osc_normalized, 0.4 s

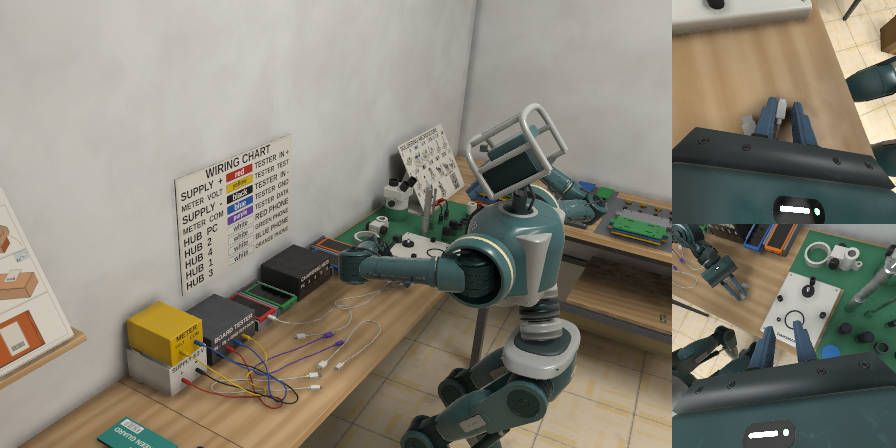R 292 -390 259, 54 39 -74, 59 -81 -1, 26. L 381 -111 16, -32 -58 -75, -88 47 1, 22. Base. Camera -373 1605 1087, 46 -78 -43, -85 -53 4

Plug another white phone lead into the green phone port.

[0.000, 0.000, 0.000, 0.000, 0.000, 0.000, 0.53, 0.017, 0.032, -0.015, 0.000, 0.000, 0.000, 0.60, 0.000, 0.000, 0.000]
